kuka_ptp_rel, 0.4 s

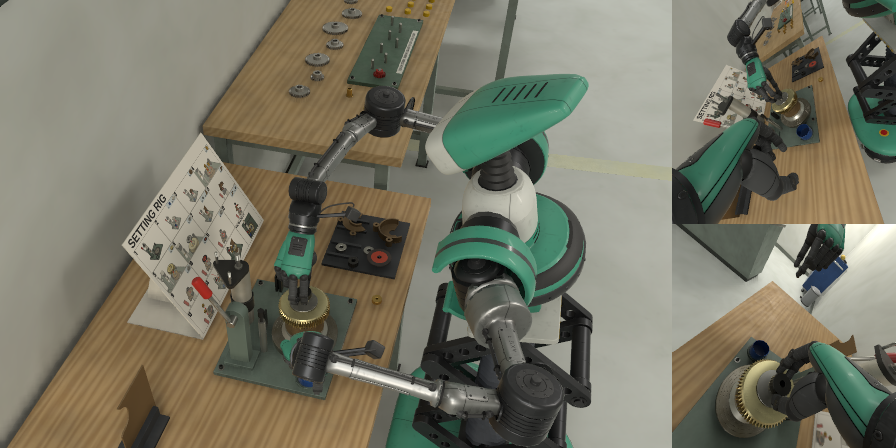R joints 107 10 -93 90 105 -52 -15, 430 175 159, -1 -1 -100, -2 100 -1, 29, tips 14 26 124, 24 69 125, 5 69 125, -10 40 58, -22 40 53. L joints 84 116 -64 112 135 -82 -67, 327 431 231, 0 0 -100, -42 91 0, 22, tips 15 -21 124, 15 -72 125, 6 -43 74, -10 -40 66, -21 -39 60. Torso joints 185. Base. Camera 88 1183 1321, 19 -71 -67, -96 -27 1

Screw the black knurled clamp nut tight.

R: PTP_REL {A1 7.38, A2 -1.90, A3 -4.51, A4 10.44, A5 -28.55, A6 -5.08, A7 61.79}
R: GRIP(13.5)
R: SET_ring({ring_x 0.1, ring_y 0.9, ring_z -1.0})
R: SET_little({little_x -0.5, little_y 1.4, little_z -1.9})
L: PTP_REL {A1 0.10, A2 -0.02, A3 0.35, A4 0.06, A5 0.04, A6 -0.19, A7 0.29}
L: GRIP(21.7)
SET_torso({t1 -1.4})
